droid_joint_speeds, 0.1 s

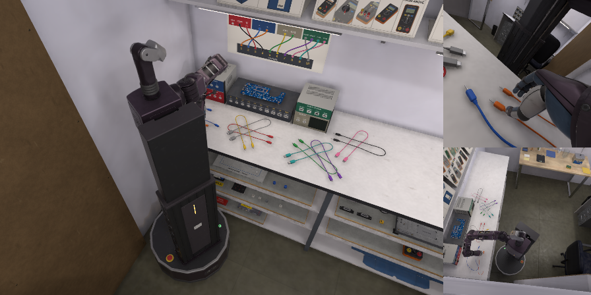R joints 76 61 -131 77 -46 70 43, 284 -341 858, -19 0 -98, -65 75 12, 29, tips 13 19 104, 18 60 105, 3 61 106, -11 61 102, -23 63 92. Torso joints 780. Base. Camera -887 283 2125, 55 -35 -76, -56 -82 -3

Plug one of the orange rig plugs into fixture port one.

[-0.01, -0.04, -0.01, -0.03, -0.02, 0.00, 0.01, 0.63, 0.000, 0.000, 0.000, 0.000, 0.000, 0.000, 0.000, 0.000, 0.000, 0.000, 0.000, 0.000, 0.000, 0.000, 0.000, 0.000, 0.000, 0.000, 0.00]
